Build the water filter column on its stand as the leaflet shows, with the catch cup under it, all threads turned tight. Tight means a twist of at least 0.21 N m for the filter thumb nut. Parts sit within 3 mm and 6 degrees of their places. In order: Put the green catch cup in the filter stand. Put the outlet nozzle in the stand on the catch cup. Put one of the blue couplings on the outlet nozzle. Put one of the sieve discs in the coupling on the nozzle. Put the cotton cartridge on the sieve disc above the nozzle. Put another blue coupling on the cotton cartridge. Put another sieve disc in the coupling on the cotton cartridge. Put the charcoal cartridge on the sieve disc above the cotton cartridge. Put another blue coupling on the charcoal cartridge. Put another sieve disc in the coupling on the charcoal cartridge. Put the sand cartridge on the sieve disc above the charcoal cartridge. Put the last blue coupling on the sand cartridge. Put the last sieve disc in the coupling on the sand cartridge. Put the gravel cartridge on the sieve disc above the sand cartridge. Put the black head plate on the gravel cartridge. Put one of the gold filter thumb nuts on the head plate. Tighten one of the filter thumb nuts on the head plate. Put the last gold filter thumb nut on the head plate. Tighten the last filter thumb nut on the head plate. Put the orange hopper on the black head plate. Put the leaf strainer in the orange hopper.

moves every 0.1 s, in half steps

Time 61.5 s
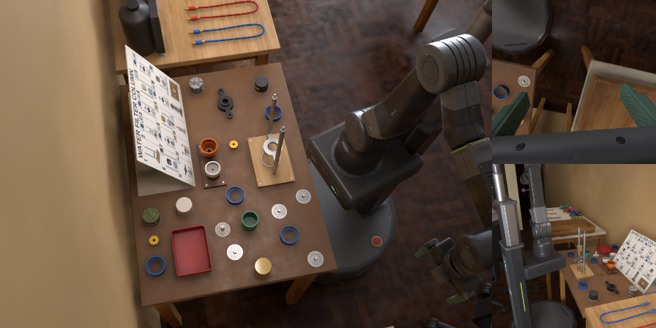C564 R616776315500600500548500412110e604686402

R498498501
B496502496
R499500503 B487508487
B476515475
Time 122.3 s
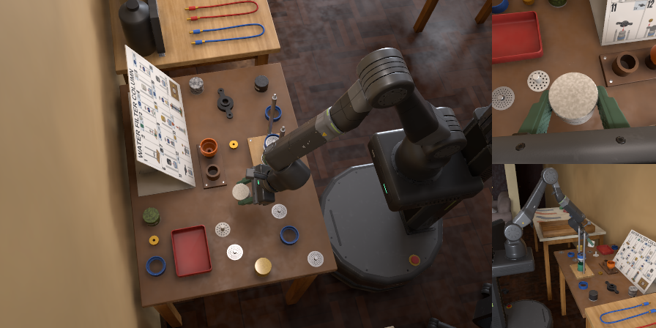C564 R505836392440580504491488599050e581705408

R595462529501486497500
R595464534501486497500
R593468539500486500500
R590472542499488503500
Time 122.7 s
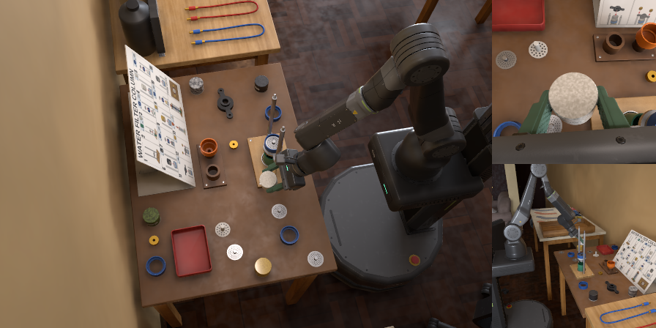C564 R525828399440580498480487597050e596695415

R588474548498490505500
R584478554496492506500
R571486564493494510500
R554492574492498510500
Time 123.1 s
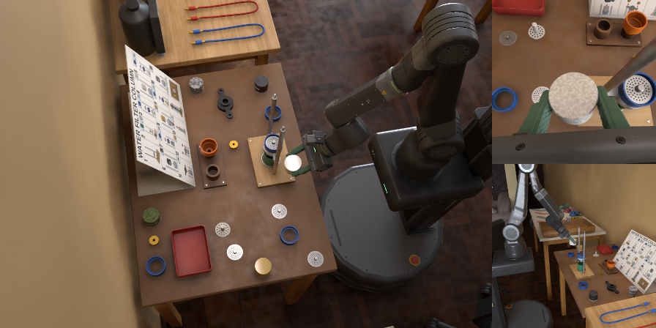C564 R542823411436577492474489596050e610689423

R528500586490502511500
R507508592487506510500
R492518587486508508500
R487520577490508507500
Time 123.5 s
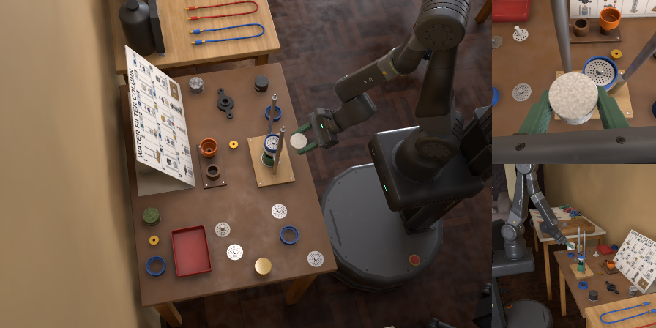C564 R545825430430571487478496597050e607691437

R488516556494506505500
R494510536495504504500
R499504516
R500500504
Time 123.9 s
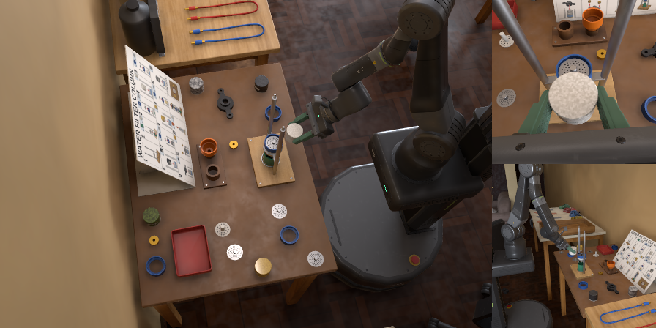C564 R543828439428568486481500598050e603695445

hold
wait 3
R501500497
hold
hold
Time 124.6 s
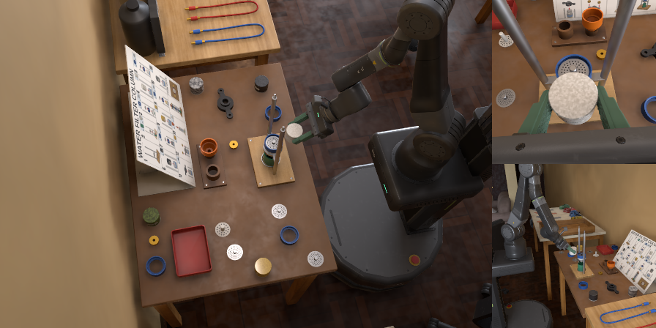C564 R543828439428568486481500598050e603695445

hold
R485500496
R470500492
R456498490499500498500
R449498490
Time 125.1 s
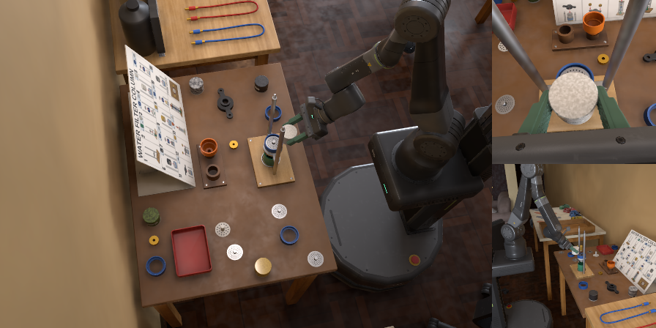C564 R537828438428568486481500598050e600695443

R451500489
R461502492
R476504496
R488506497
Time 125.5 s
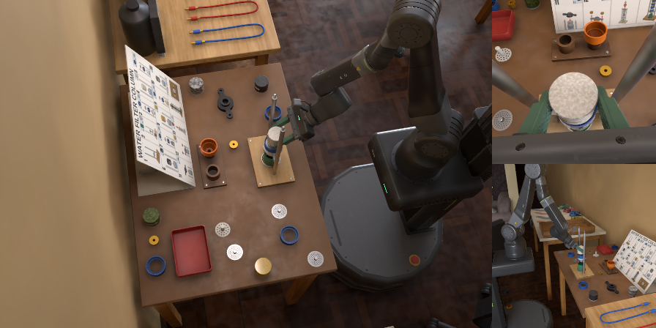C564 R529829436429569486481500598050e596697441

R497508497
R501510497
R502514499
R503518501
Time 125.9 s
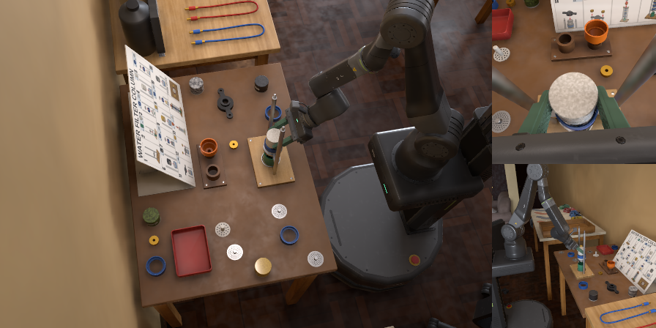C564 R528831436429569486481500598050e593699442

R503514501
R502508499
hold
hold
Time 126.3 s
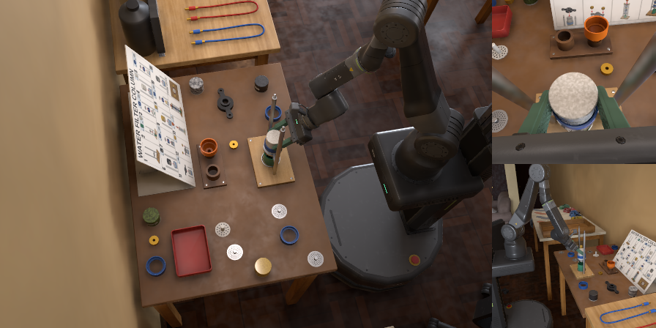C564 R528833436428568486481500598050e590701444

R502500499500500500510
hold
hold
hold
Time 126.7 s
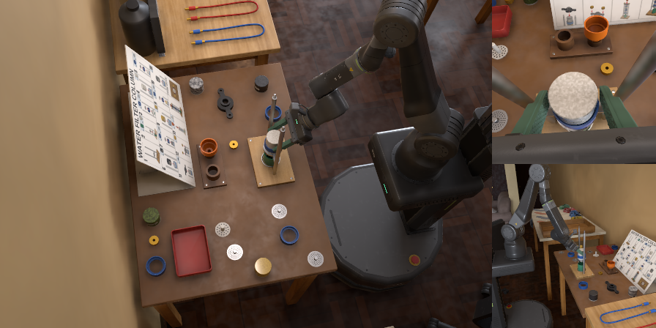C564 R528834436428568486481500598060e590701444

R504496498
R511488499
R521480503
R535472508
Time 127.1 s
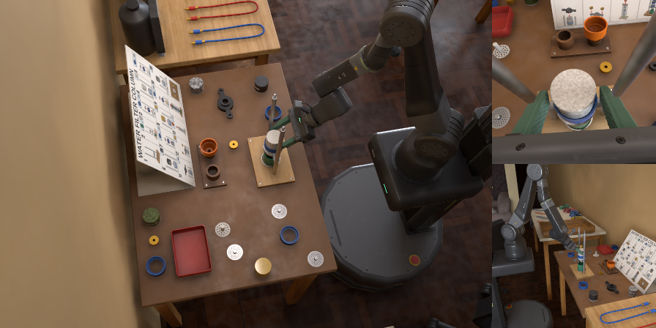C564 R531831437428568486481500598060e593699443

R542468516500500500503
R546482534
R543502555500502500512
R530526574
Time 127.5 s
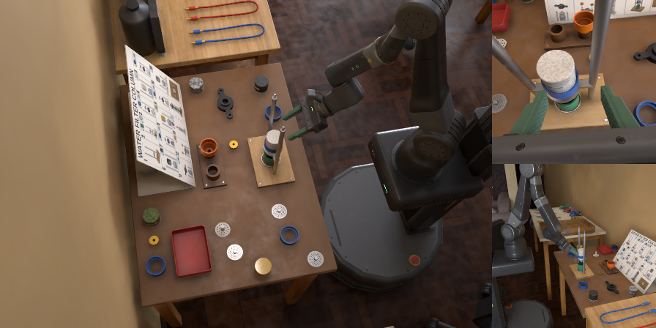C564 R540829446428568486482500598072e601696446

R515544586500500500517
R501558588
R489562586
R480564582
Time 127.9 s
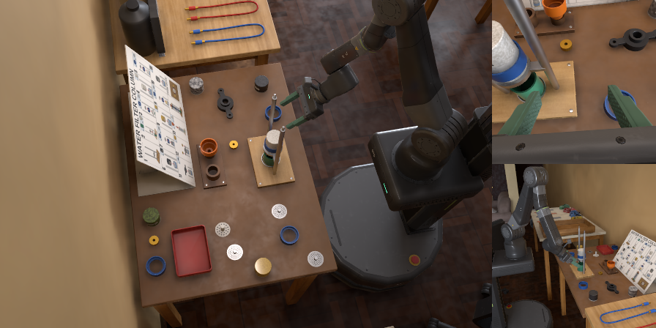C564 R539841465428568486481501598080e595706464

R477564579
R481558573
R485546564
R490532546
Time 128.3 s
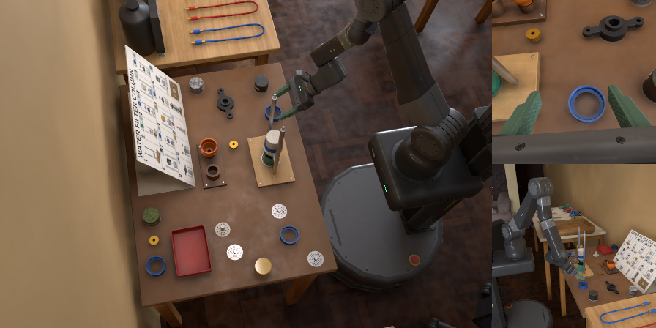C564 R535853480428568486481501598080e589719478

R495520528
R500508513
hold
R502498499
hold
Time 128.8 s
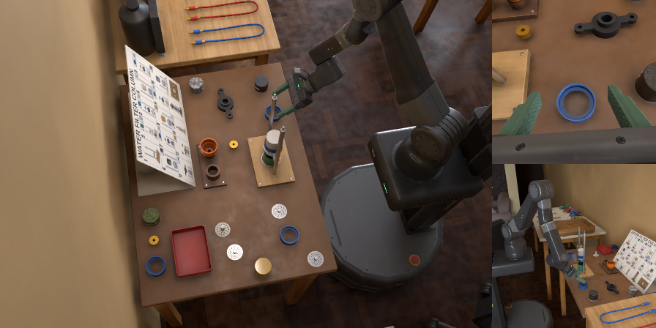C564 R534855483428568486481501598080e588721481

R500500500
R497508497
R494520496
R489534496
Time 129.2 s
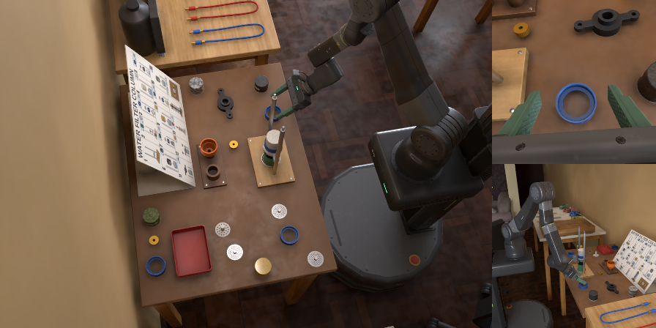C564 R533858483428568486481500598080e587723482

R488542497
R492542497
R497536499503500501500
R500526500
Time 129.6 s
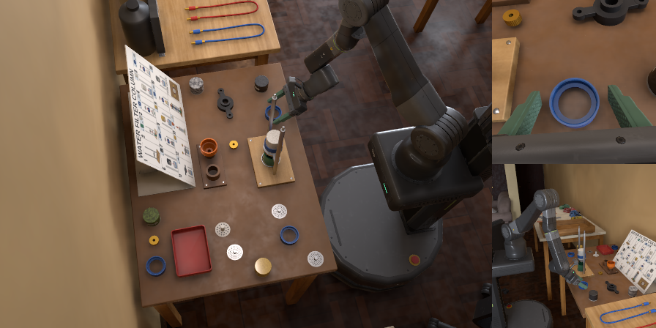C564 R531867483428568487481500598080e582732486

R501518497500500500500
hold
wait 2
R502498499500500500467
R502500499
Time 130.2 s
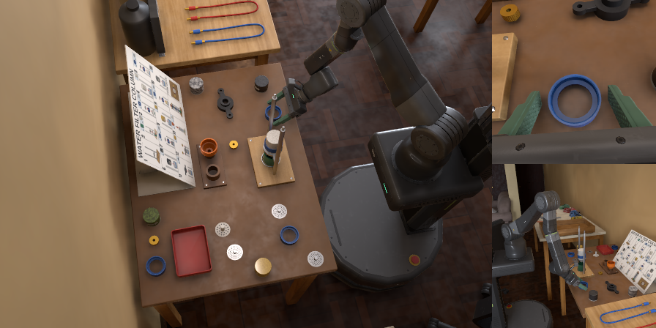C564 R531869483428568486481500598080e581734487

hold
hold
hold
hold
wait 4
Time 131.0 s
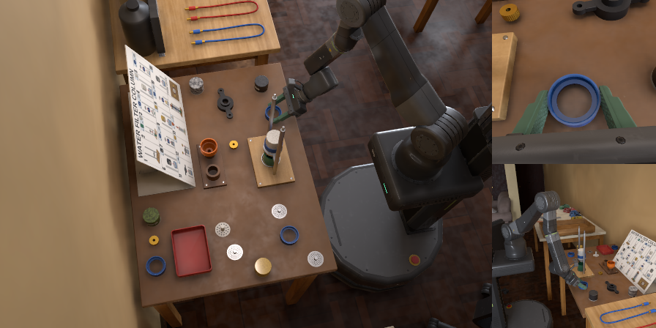C564 R531869483428568486481500598059e581734487

R500484500
R501468497
R508452483
R516438468
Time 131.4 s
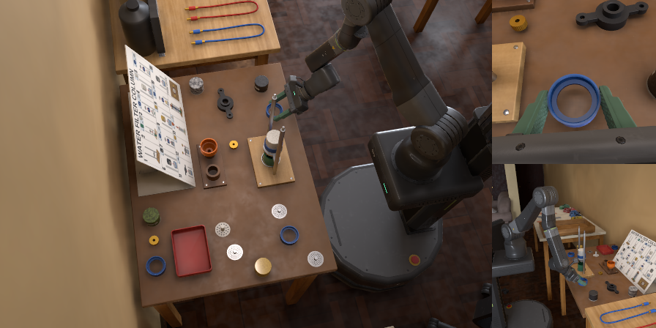C564 R532861481428568486481500598059e583729484

R525428453
R532424441
R537424432
R536426431
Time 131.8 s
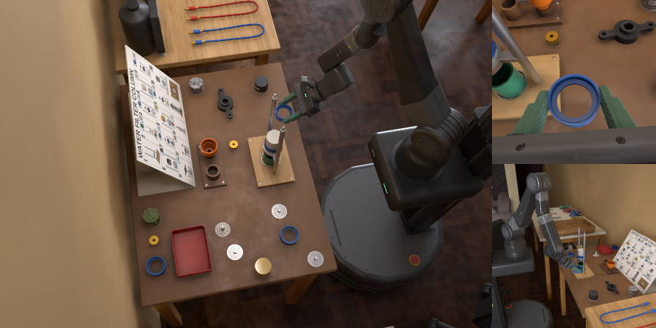C564 R539845468428568487481500598059e591713472

R534428430
R531430429
R525430425
R517434422
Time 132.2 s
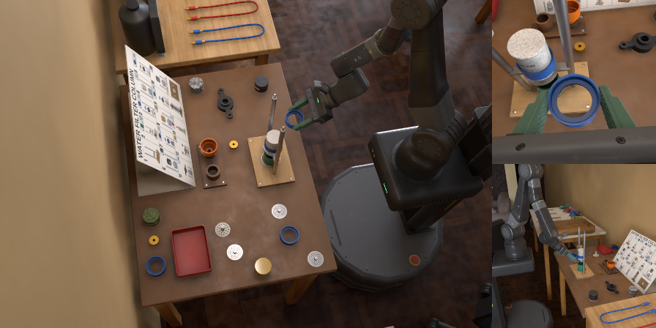C564 R545830452428568487481500598059e602698455

R503446426
R492460435
R486476451
R488488468
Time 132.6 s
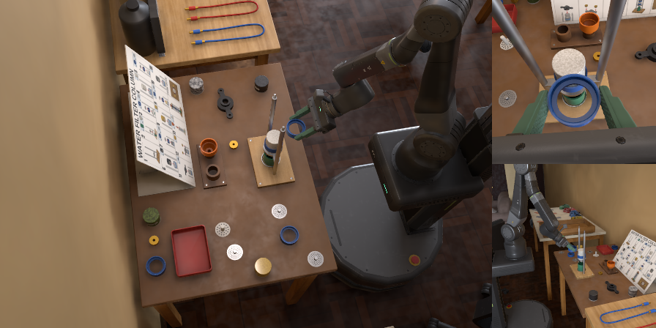C564 R544822440428568487481500598059e610691440

R492496484
hold
hold
hold
R488500497
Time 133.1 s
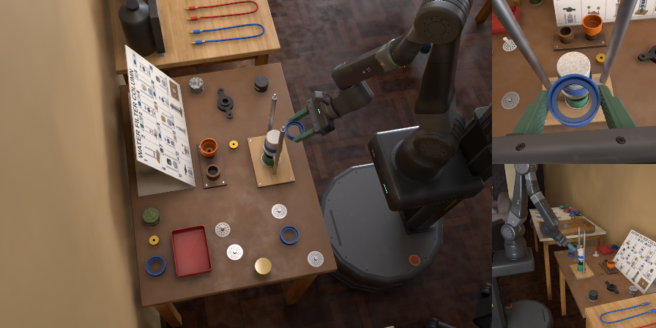C564 R543822439428568486481500598059e610691439

R471500494
R456498491
R447498489
R451500489
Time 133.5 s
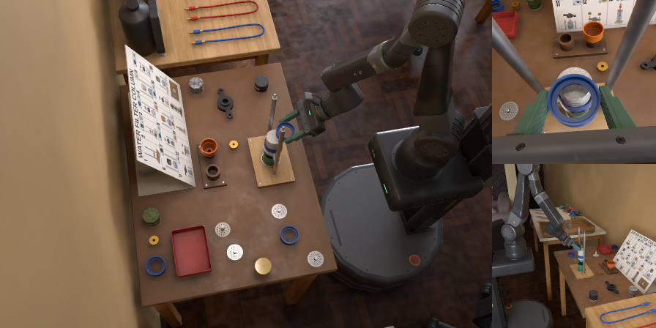C564 R534822437428568486481500598059e605692437

R461502492
R476504496
R488506499
R497508499
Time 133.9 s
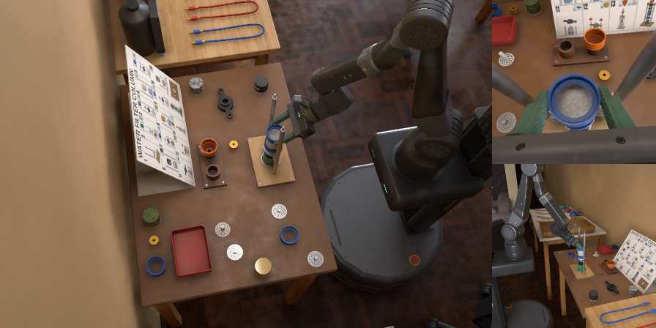C564 R528823436428569486481500598059e601694437

R499510498
R502512499
R502514499
R502512499
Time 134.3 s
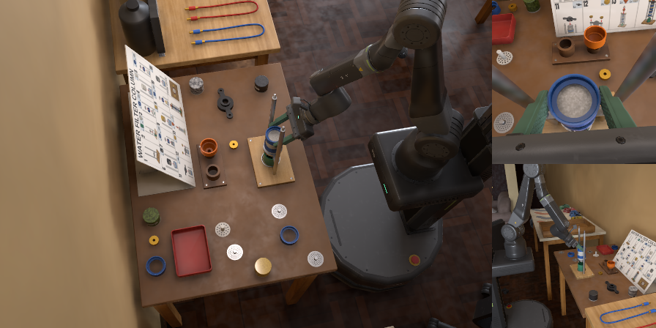C564 R528826436428568486481500598059e598696439

R502508499
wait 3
R502500499500500500510
R502500499500500500507
hold
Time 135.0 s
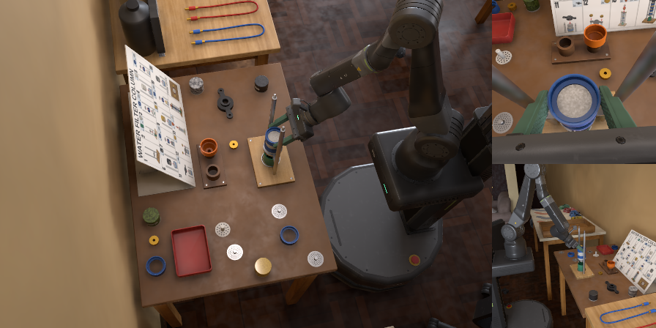C564 R528827436428568486481500598059e597696440

hold
hold
hold
R506494499
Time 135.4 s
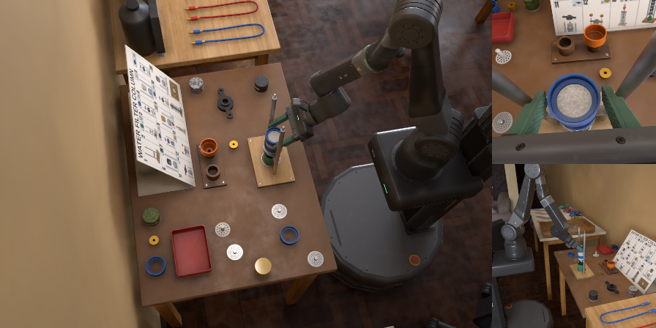C564 R528827436428568486481500598066e597697440

R516486501
R529474502500498500500
R540466501501496502500
R550470488501492502496
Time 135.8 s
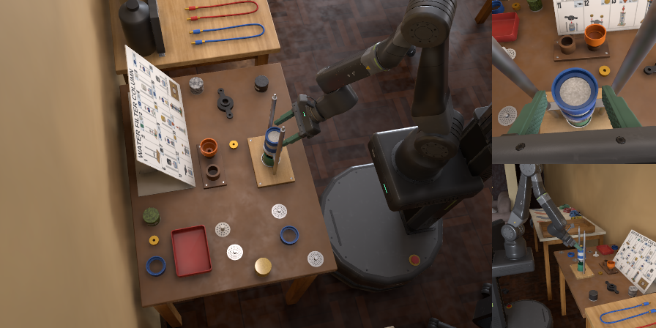C564 R534823437428568485480500598066e604693438

R559482466500488500500
R556498446500486500488
R544512429500484500500
R526528418500484500479
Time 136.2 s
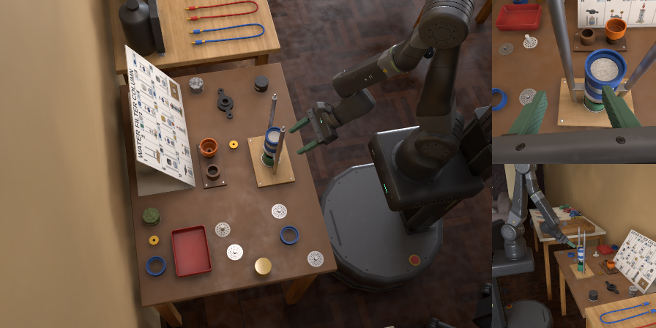C564 R545822426430568478470499595066e610690435

R506542412500484500500
R489556413500484500477
R478566418498484501500
R472574425498484501500
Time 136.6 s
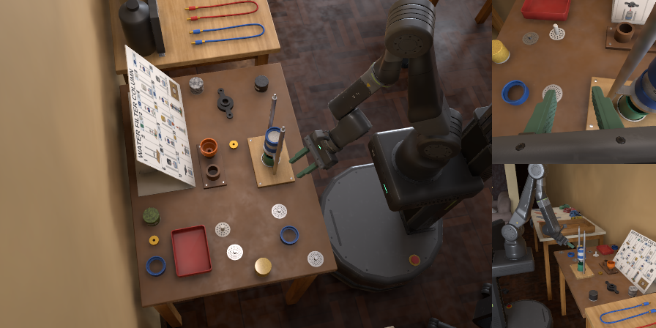C564 R544833408433568471459499591042e589699434

R471580432498486501500
R476578438500488500500
R480570447500488500500
R486554460500492500500
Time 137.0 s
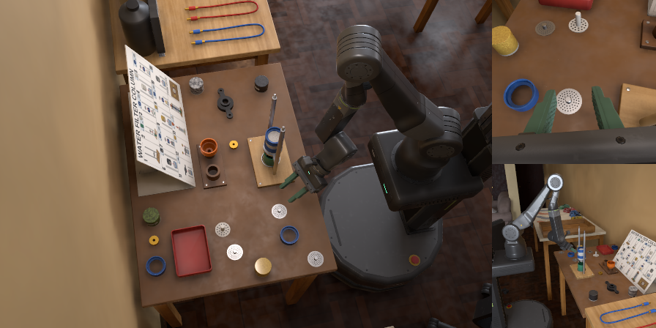C564 R538849394436568464451499587042e567717429

R492538473500494500500
R497522484
hold
hold
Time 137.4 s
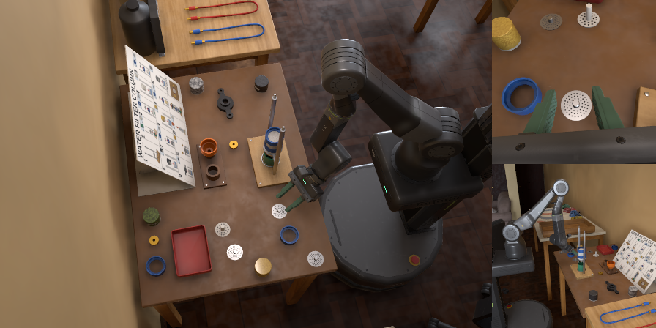C564 R537855390437568463448499586042e561723426

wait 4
R503498501
hold
hold
hold
R499508498
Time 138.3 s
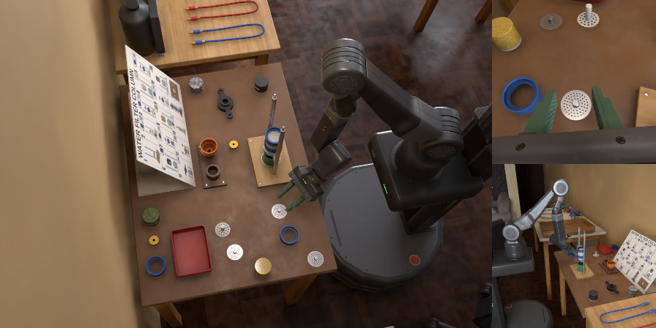C564 R537855390437568463448499586042e561723426

R496520495
R490534493498500501500
R490544493
R494542496
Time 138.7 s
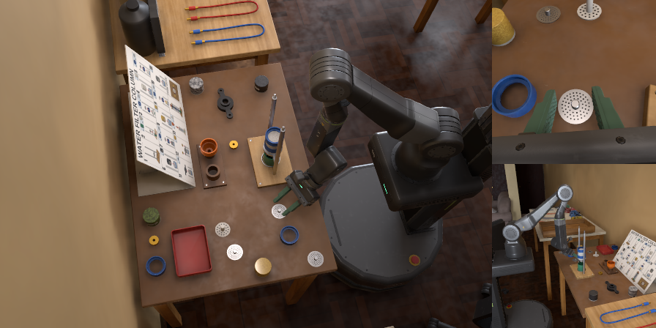C564 R535863389437568462448500586042e555731426

R497534497
R499526498
R502518499
R503508501
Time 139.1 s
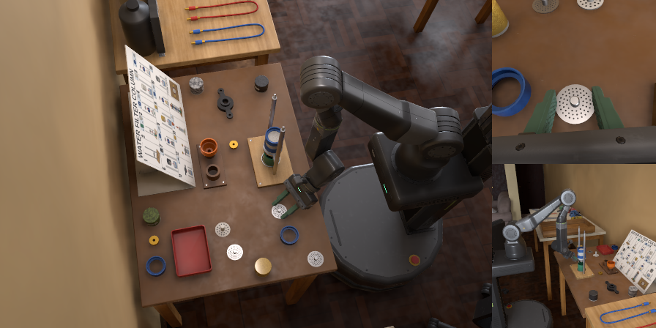C564 R534868389437568462448500586042e551738426

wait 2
R502500499500500500460
R502500499500500500460
R502500499500500500460
hold
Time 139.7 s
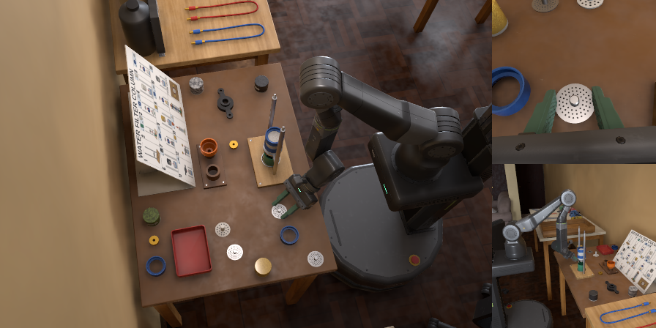C564 R535869389437568462448500586032e550739426

hold
R500498500500500500478
hold
hold
hold
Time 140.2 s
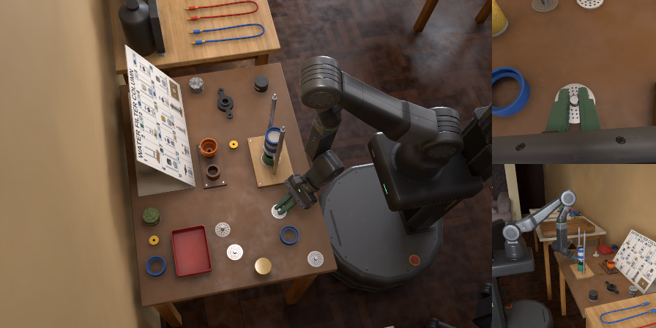C564 R534869389437568462448500586010e550739426

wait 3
R502486499
R503472501
R505452511
R508436523
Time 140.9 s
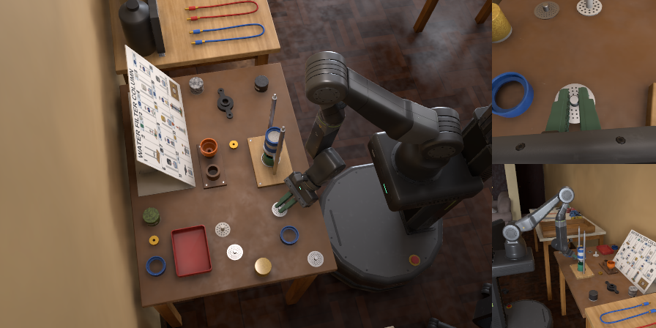C564 R535863390437568462448500586010e554732426

R514426540501502497500
R519422551501506497500
R525422559500508500500
R528426562500508500500
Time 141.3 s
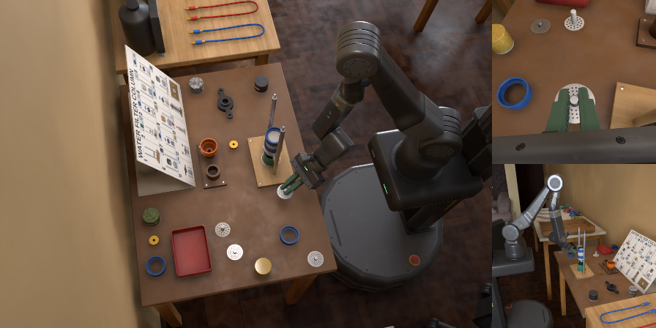C564 R538847400436568464452500587010e571713433

R529430564500510500500
R530430565502514499500
R530432570502516499500
R527436573500516500500
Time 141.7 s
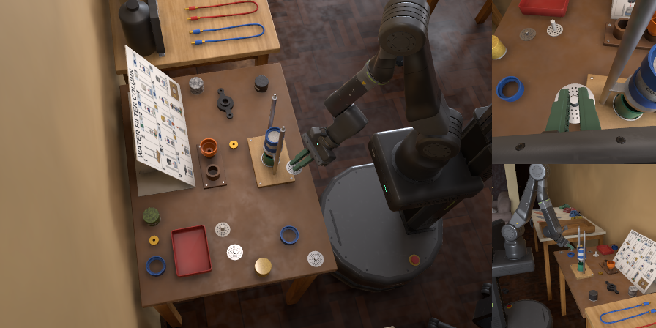C564 R544831415434569471460500592010e594697437

R521442579500520500500
R511446581500522500500
R497460574501520502500
R485474564501518502500
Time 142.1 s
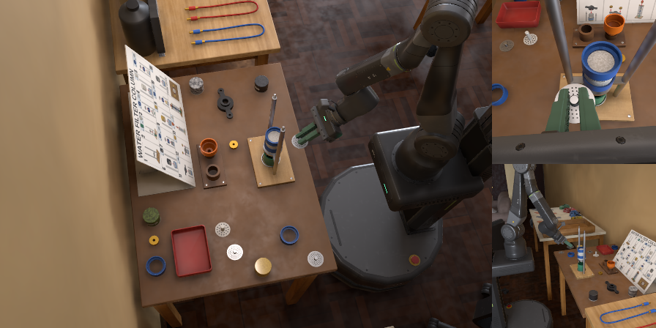C564 R547820432429568480473501596010e613689436

R480488547502514499500
R482496528502510499500
R489498514500506500500
R497498503
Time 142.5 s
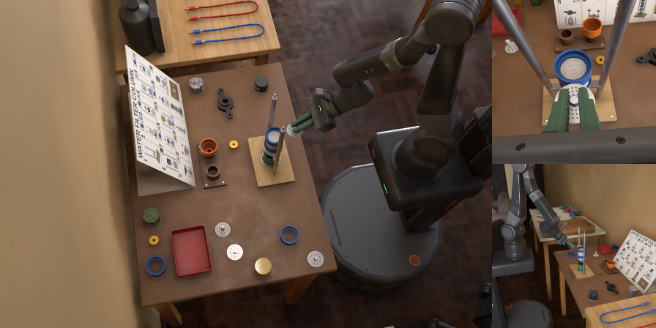C564 R543819439428568486481500598010e614689436

hold
R501500497
hold
R499500498
R488498497
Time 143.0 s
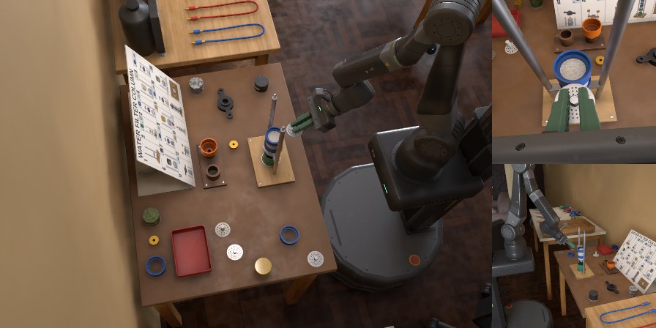C564 R543819439428568486481500598010e613689436

R471498494
R456500490
R450500488
R453500489
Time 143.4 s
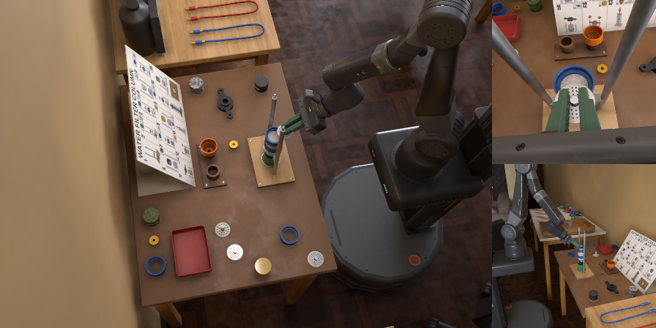C564 R535819437428568486481501598010e609691435

R461502492
R475504494
R488506497
R496508500
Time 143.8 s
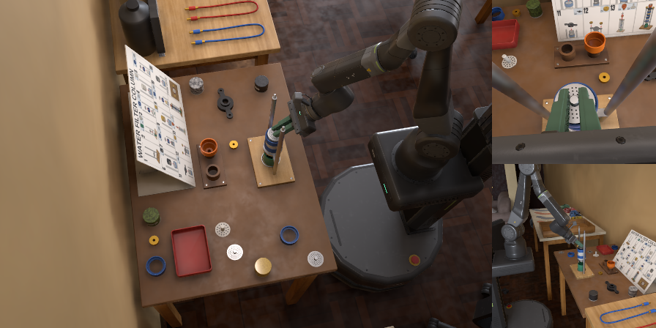C564 R528820436428568486481500598010e604692435

R500510500
R502512499
R502514499
R502512499
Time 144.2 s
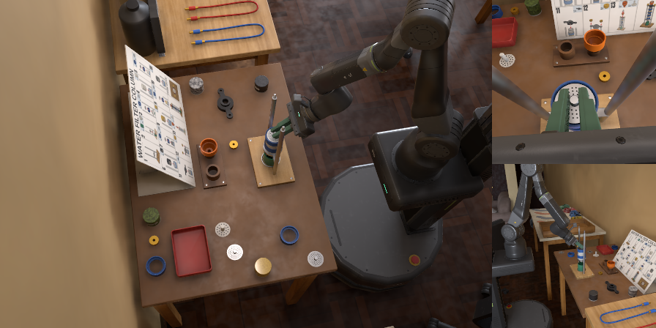C564 R528823436428568486481500598010e601694437

R502508499
hold
hold
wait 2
R502500499500500500510
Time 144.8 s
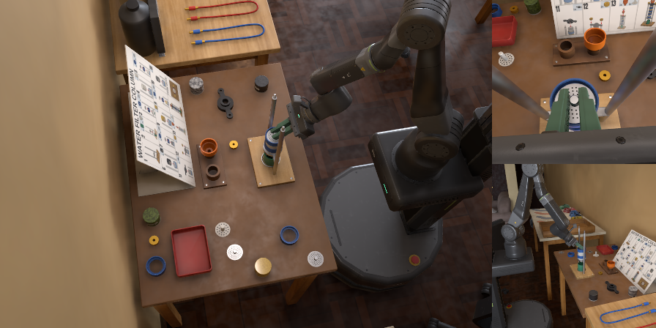C564 R528824436428568486481500598010e600694438

hold
hold
hold
R506494499
